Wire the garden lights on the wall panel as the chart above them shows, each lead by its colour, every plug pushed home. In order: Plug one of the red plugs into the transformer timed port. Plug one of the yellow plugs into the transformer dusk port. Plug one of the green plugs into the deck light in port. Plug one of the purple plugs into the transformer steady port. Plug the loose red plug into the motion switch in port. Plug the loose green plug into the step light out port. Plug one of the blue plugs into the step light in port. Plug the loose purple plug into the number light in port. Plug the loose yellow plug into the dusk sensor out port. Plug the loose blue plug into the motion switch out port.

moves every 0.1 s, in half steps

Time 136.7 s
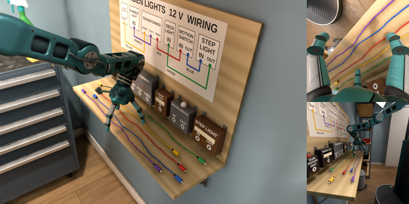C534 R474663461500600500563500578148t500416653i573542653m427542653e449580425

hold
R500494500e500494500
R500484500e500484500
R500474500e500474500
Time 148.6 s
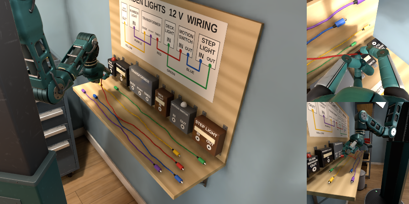C534 R445648515519573566520432570021t500528603i513508650m489506648e417612430

R557492440503574505500
R568506430502570504500
R575514422499566503500
R580524418496556502500
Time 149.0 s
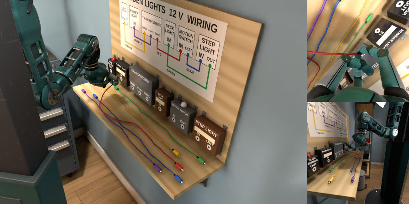C534 R461648500548574548555432550021t500528603i513508650m489506648e416613424

R582530419496544502500
R582534423493534504500
R580534436491524504500
R569528468495514503500
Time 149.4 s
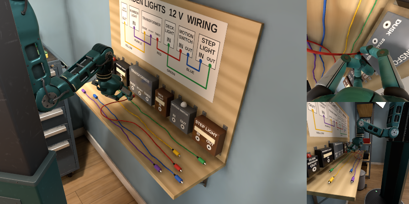C534 R479655483556577530568436536021t500528603i513508650m489506648e416613422

R553520494498508501500
R530510503
hold
hold
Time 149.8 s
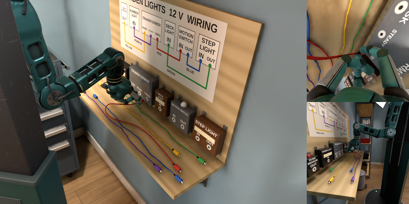C534 R486658482557577528570437534021t500528603i513508650m489506648e420613425

hold
hold
hold
R501500502
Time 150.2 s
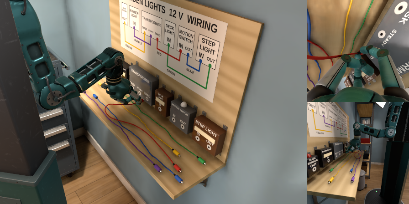C534 R486658482557577528570437534021t500528603i513508650m489506648e420613425

R505500506
R510498511
R514498511
R517500512
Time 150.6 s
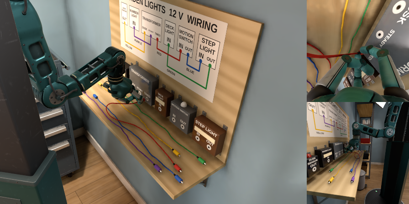C534 R488658483557577528569437534021t500528603i513508650m489506648e422612427

R518500513
R517498516
R520498517
R523498520
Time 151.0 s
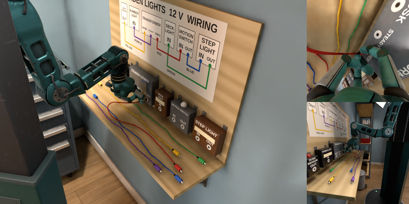C534 R490658485556578527570437534021t500528603i513507650m489506648e424612430

Rt500501501
hold
R509498509501500497500t500501502
R503498505
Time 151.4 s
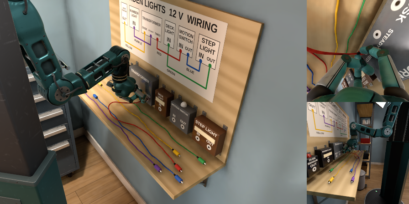C534 R491658486557578527570437534021t500529605i513507649m489506648e425612430

R499498503i487493492
R497498499
hold
hold
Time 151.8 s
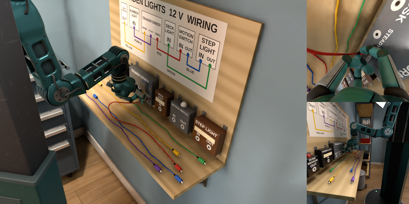C534 R491658486557577527570437534022t500530606i513507649m489506648e424612429

R498498501t500499498i504502498m497502498
Rt500499499i507504499m493504499
Ri507504499
Rt500500501i508505500m493504499
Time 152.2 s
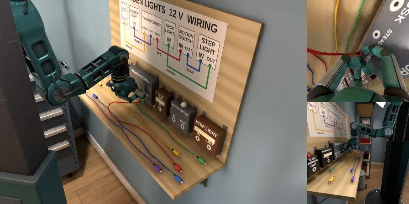C534 R490658486557577527569437534030t500529604i518511648m483510647e424612429

Ri505503502m493504503
Rt500501502i502501504m497502504
Ri498499503m501499503
Ri498499502m502499502
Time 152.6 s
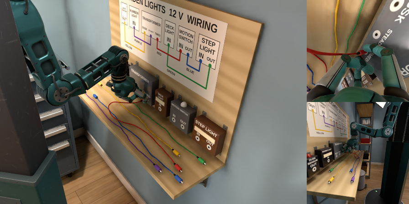C534 R490658486557577527569437534035t500530606i521512651m480512650e424612429

Ri499499501m501500502
hold
Rm499500502
hold
R499496498
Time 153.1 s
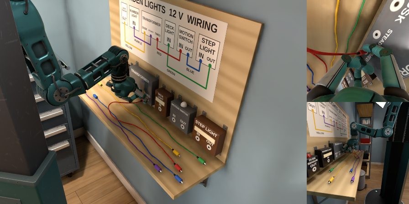C534 R490658486557577527569437534035t500530607i521512652m479512653e424612429

R494480487500504500500
R494466470500510500500
R515474441500526500500
R539488418500544500500
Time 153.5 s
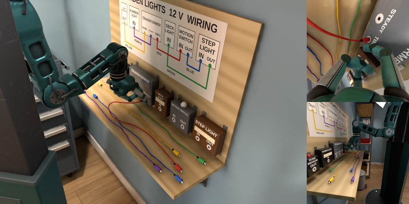C534 R492652476560577519574437524035t500530606i521512652m479512653e422612427

R553496404500554500500
R559500399499556498500
R560502401499556498500
R560502401499556498500
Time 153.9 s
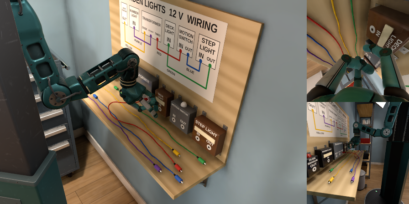C534 R505653453563577493577436492035t500530606i521512652m479512653e425612426

R559506403499554498500
R556514407500554500500
R554528415500548500500
R547540425499542498500
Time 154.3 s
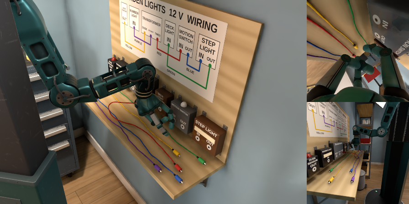C534 R517657433556577470568436464035t500530607i521512652m479512653e433611425

R531548451499528498500
R513546478499512498500
R502528495
R498508501500500500500
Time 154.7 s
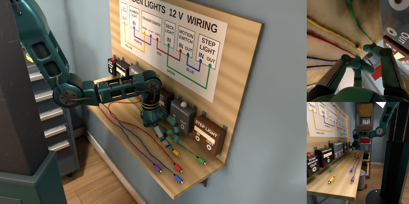C534 R520665428554577464564436458035t500530606i521512652m479512653e436610425

hold
hold
R508514494500498500500
R515528490500494500500
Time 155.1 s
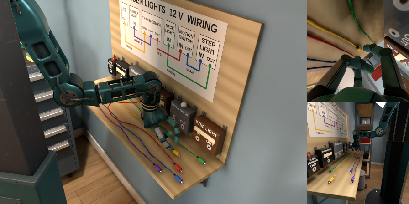C534 R521667427554577465564436458035t500530607i521512652m479512653e437610425

R512534492
R503530496
R500518500
hold
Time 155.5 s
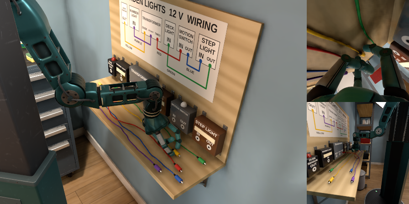C534 R522672427554577466565436459035t500530606i521512652m479512653e438609425

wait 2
Ri493496501m508496500
Ri486492493m514492493
Ri486492493m514492493
Ri486492492m514492492
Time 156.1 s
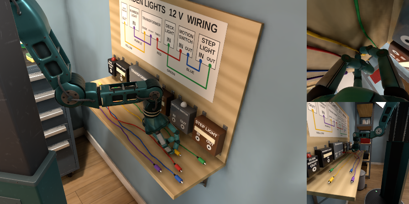C534 R522672427554577466565436459021t500530606i512507649m488507649e438609425

Ri487492491m513492491
hold
hold
Rt500499498
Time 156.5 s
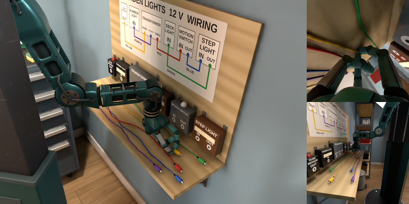C534 R522672427554577466565436459021t500529606i512507649m488507649e438609425

Rt500499497
hold
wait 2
R499474498501488497500
R496444497500474496500
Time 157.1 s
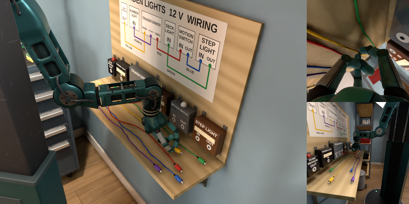C534 R522668427557576470567435463021t500529604i512507649m488507649e437610424

R496418496499462494500
R492404497499450494500
R479412511497440495500
R465436524496434496500
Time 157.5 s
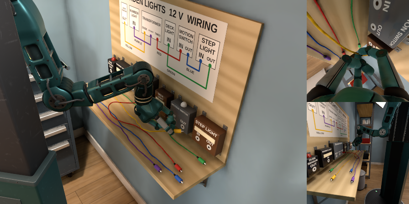C534 R519649429568573494573432492016t500529604i509505647m491505647e430611422

R453464539496430496500
R442486554496430497500
R434500569496432500500
R430504580496438502500
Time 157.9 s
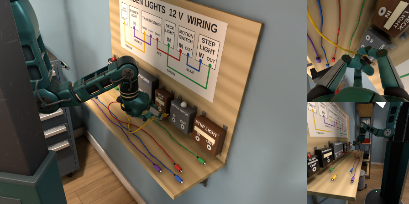C534 R505647442563573527566432531017t500529604i509505647m491505647e420613420

R427508588498450501500
R428510594499462503500
R431510599501474502500
R432510601502482504500
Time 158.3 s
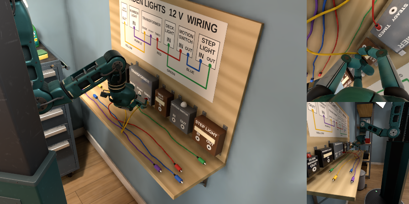C534 R489649463553574541557433547016t500529604i509505647m491505647e413613419

R432510601502486504500
R433510603500488504500
R433510603500490504500
R437510603500490504500
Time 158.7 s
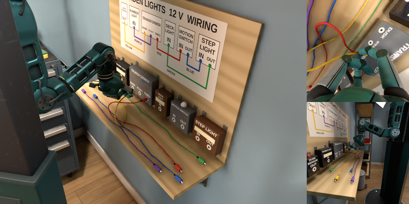C534 R474651486547576545554435553017t500529604i509505647m491505647e414613420

R448516597500490504500
R465524591497490504500
R490530570
R509530545501498502500
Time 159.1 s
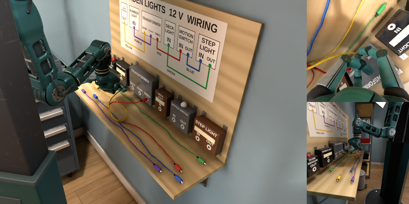C534 R468657503544577546552436557017t500529604i509505647m491505647e419612429

R512518519
R506504504
hold
hold
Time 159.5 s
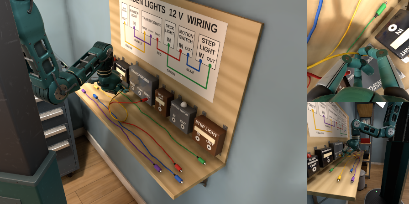C534 R470658504543577547552436556016t500529604i509505647m491505647e421612431

hold
R497504504497520504500
R495506507496536504500
R500504509497528504500
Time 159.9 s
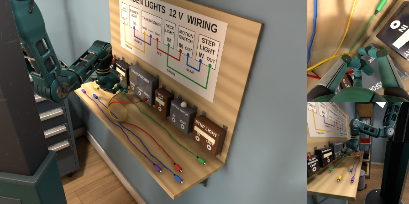C534 R469659505549579538562438548017t500529604i509505647m491505647e421612433

R506500508
R513500507
R516500510
R518498513
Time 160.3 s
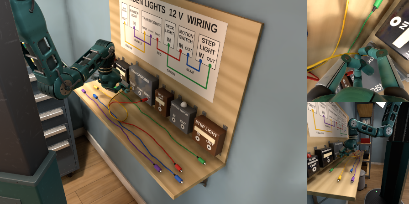C534 R471659507549579537564439547016t500529604i509505647m491505647e423611436

R521498514
R522498518
R525498519t500500499
hold
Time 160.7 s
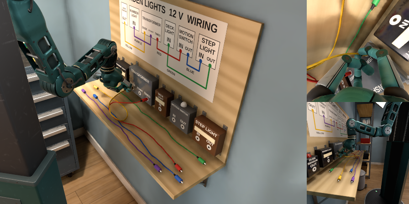C534 R473659508548580536564440548016t500529603i509505646m491505646e425610439

hold
R512498510t500500501
R507498505
R504498503t500500502
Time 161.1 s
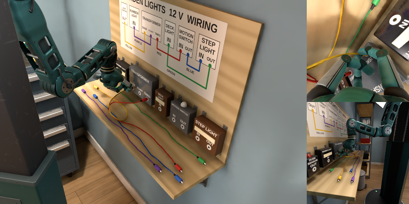C534 R473659508548579537564439548016t500529604i509505647m491505647e424610438

R501498502
hold
hold
hold
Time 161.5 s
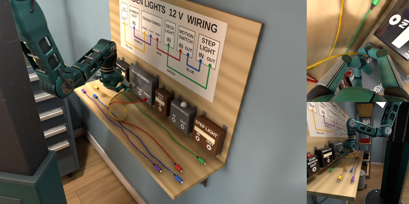C534 R473659508549579537563439547016t500529605i509505647m491505647e424611438

hold
Rt500500498i507504499m493504499
hold
Rt500500499
R500498500t500500501i507504499m493504499
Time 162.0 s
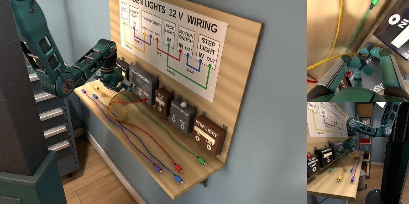C534 R473659508549579537563439547025t500529603i514508646m486508645e424610438

Ri509505503m490506503
Rt500500502i505503504m495503504
Rt500501502i500500503m500500503
Rt500501502i498499502m503498502
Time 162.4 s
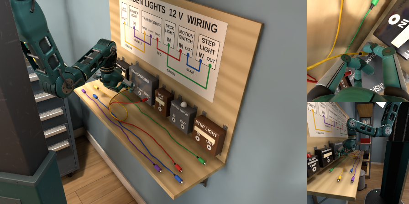C534 R473659508549579537563439547035t500529605i521512649m479512649e424611438

Ri499499503m501499503
hold
hold
Ri500500501m499500501
R500498500
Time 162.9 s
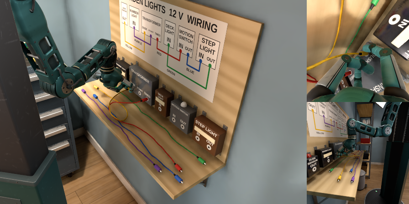C534 R473659508549579537563439547035t500530606i520512652m480512652e424611438

R492482497
R482466500
R468468525
R455480558498500501500
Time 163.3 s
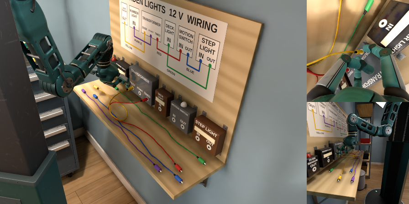C534 R468653511549579537563439547035t500530606i520512652m480512652e423610439

R448492580496500502500
R447504587497500504500
R454524579
R464542563499500503500
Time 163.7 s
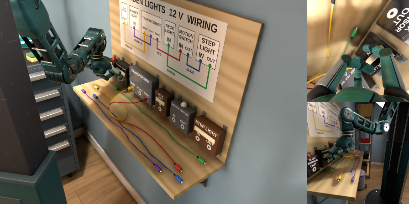C534 R457656529548580535564440548035t500530606i520512652m480512652e423606452

R479546535
R494540514
R501524502
R502508499
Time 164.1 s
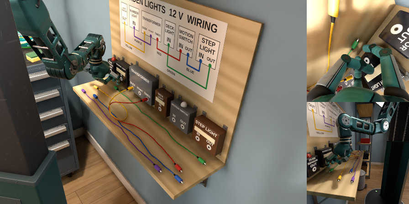C534 R456663532548581535565441548035t500530606i520512652m480512652e423604456

hold
hold
R508516507
R518532513
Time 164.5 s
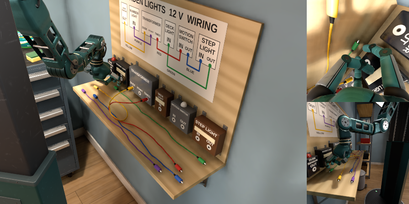C534 R457666533547581535565441548035t500530606i520512652m480512652e424604457

R515534513
R507528505
R503520501
R502512499
